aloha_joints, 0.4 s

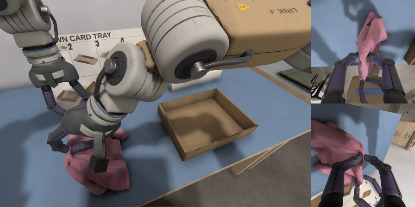R joints 116 -6 -87 102 -44 7 103, 251 188 970, -7 67 -74, -27 70 66, 0, tips 0 -9 143, 0 7 145. L joints 143 24 -127 102 -67 50 -88, 362 229 956, -16 -6 -99, 35 -94 0, 0, tips 0 10 144, 0 -7 143. Torso joints 373. Base. Head 0 45. Camera 116 5 1244, 71 0 -71, 0 -100 0
[2.497, 0.414, -2.220, 1.776, -1.169, 0.872, -1.533, 0.00, 0.000, 0.010, 0.144, 0.000, -0.007, 0.143, 2.025, -0.103, -1.511, 1.783, -0.775, 0.125, 1.802, 0.00, 0.000, -0.009, 0.143, 0.000, 0.007, 0.145, 0.373, 0.000, 0.000, 0.000, 0.003, 0.786]

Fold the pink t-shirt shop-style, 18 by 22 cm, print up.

[2.493, 0.402, -2.218, 1.766, -1.169, 0.876, -1.531, 0.00, 0.000, -0.017, 0.127, 0.000, 0.029, 0.118, 2.021, -0.091, -1.511, 1.791, -0.773, 0.125, 1.799, 0.00, 0.000, 0.017, 0.127, 0.000, -0.031, 0.116, 0.373, -0.009, 0.026, 0.001, 0.003, 0.786]
